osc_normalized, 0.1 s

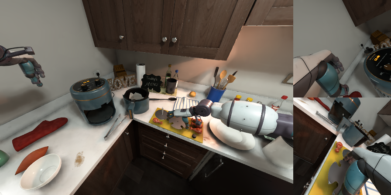R 638 -238 942, 10 -3 -99, 56 83 3, 119, tips 23 -16 150, 30 134 151, 5 137 151. L 599 549 1330, 21 13 -97, -82 -51 -25, 49, tips 22 -23 153, 30 -93 154, 6 -93 154. Base. Head 0 36. Camera 140 0 1546, 81 0 -59, 0 -100 0

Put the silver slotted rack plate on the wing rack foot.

[0.000, 0.003, 0.030, 0.000, 0.000, 0.000, -0.95, 0.000, 0.000, 0.000, 0.000, 0.000, 0.000, 0.000, 0.000, 0.000, 0.000, 0.000, 0.000, 0.000, 0.000, 0.000, 0.18, 0.000, 0.000, 0.000, 0.000, 0.000, 0.000, 0.000, 0.000, 0.000, 0.000, 0.000, 0.000, 0.000, 0.000]
